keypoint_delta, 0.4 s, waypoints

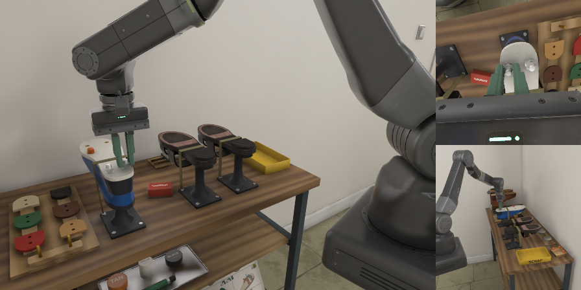R -204 278 594, 1 100 0, -88 1 -47, 14. Base. Camera 452, 0 37 93, 100 -1 0

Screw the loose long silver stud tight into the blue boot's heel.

R500500500496500472502500527 B500500500
